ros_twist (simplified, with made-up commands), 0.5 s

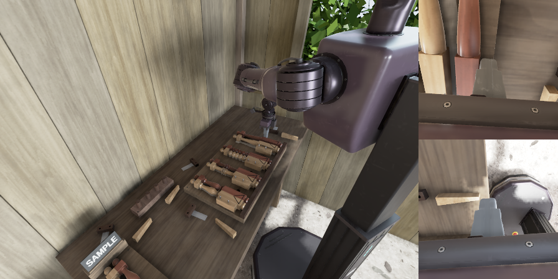R 405 -283 930, 0 0 -100, -86 -52 0, 0. L 476 -58 860, 0 1 -100, 51 -86 -1, 0. Base. Camera -259 608 1546, 74 -32 -59, -43 -90 -6

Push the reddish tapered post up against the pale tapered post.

right_twist: {linear: {x: 0.000, y: 0.000, z: 0.000}, angular: {x: 0.00, y: 0.00, z: 0.00}}
right_gripper: {position: 0.000}
left_twist: {linear: {x: -0.017, y: 0.028, z: -0.013}, angular: {x: 0.00, y: 0.00, z: 0.00}}
left_gripper: {position: 0.000}
cmd_vel: {linear: {x: 0.000, y: 0.000}, angular: {z: 0.000}}
